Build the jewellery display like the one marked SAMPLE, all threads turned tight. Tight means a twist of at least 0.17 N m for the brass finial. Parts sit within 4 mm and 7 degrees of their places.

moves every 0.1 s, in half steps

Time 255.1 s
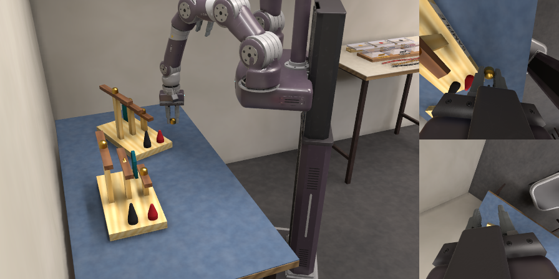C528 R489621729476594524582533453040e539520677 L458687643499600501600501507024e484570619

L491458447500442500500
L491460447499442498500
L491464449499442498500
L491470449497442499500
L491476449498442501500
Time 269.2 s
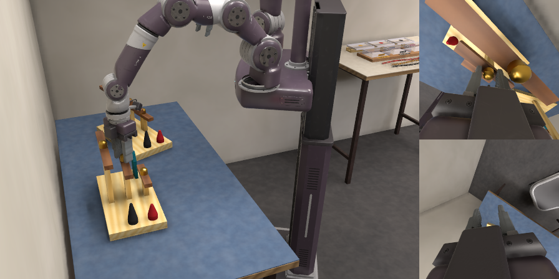C528 R489620728476594524582533453040e539520677 L428664534499600500417499556034e473556549

L503498501501380502500
L502498499501380502500
L502496499500380500500
L503498501502380499500
L503498501501380502500
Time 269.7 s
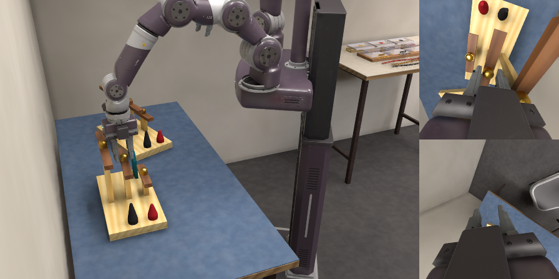C528 R489620728476594524582533453040e539520677 L428664534499600500412500452034e473556549

L503498501501388502500
L503498501500428500500
L502498499
hold
hold
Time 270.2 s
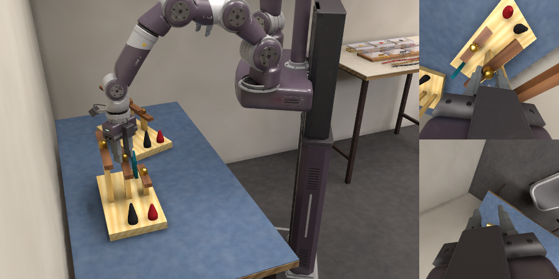C528 R489620728476594524582533453040e539520677 L428664534499600500441500420034e473556549

L503498501500550500466
L503498501500598500500
L503498501500618500500
L503498501500620500500
L502498499500622500500
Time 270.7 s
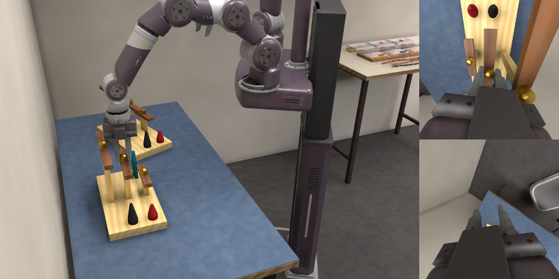C528 R489620728476594524582533453040e539520677 L428664534499600500400499496024e473556549

L502498499500620500500
L502498499498620501500
L502498499498620501500
L502498499498620501500
L502498499500620500500
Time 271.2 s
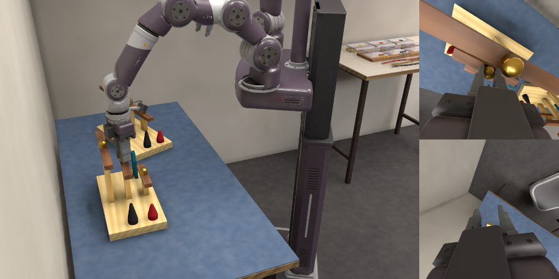C528 R489620728476594524582533453040e539520677 L428664534499600501451499587024e473556549

L502498499498620501500
L502498499498620501500
L503498501498620501500
L502498499498622501500
L502498499498622501500
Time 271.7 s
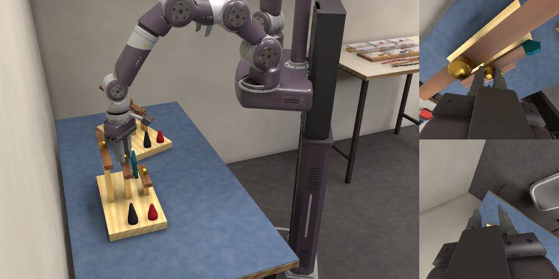C528 R489620728476594524582533453040e539520677 L428664534499600501555500583024e473556549

L502498499498620501500
L500498500498620501500
L500498500498620501500
L502498499498620501500
L502498499499620503500
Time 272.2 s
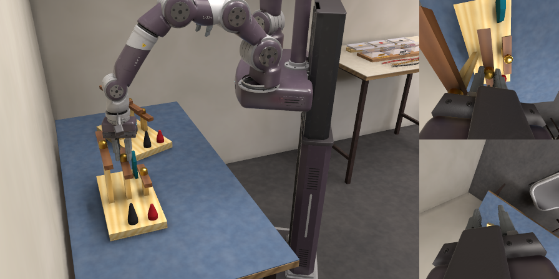C528 R489621728476594524582533453040e539520678 L428664534500600501599500489024e473556549

L502498499499620503500
L500498500499612503500
L500498500498572501500
hold
L503498501501504502500
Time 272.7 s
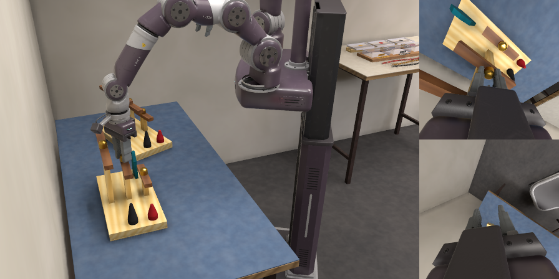C528 R489621728476594524582533453040e539520677 L428664534499600500573500431024e473556549

hold
hold
L500498500500452500510
L500498500500402500500
L503498501500380500500
